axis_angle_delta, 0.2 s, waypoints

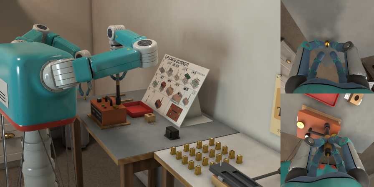R 391 -76 215, 0 -2 -100, -57 -82 2, 10, tips 0 -10 122, 11 0 122, 0 13 123, -12 0 122. L 401 303 42, 0 0 -100, 26 -97 1, 23, tips 0 17 123, 19 0 123, 0 -19 123, -18 0 123. Base. Camera -453 -1443 638, 55 78 -30, 81 -58 0

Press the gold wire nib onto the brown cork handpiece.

right position: 0.0 0.1 -0.4; rotation: -0.77 0.64 0.00 0.5; gripper: 0.0; thumb: 0.0 2.4 -1.8; index: -3.2 0.3 -2.6; middle: 0.0 -3.7 -3.3; ring: 3.2 0.3 -2.5
left position: -0.1 0.0 -2.0; rotation: -0.13 -0.98 0.12 0.1; gripper: 1.5; thumb: 0.0 -0.5 0.0; index: -0.4 0.0 0.0; middle: 0.0 0.4 0.0; ring: 0.5 0.0 0.0
base: 0.0 0.0 0.0
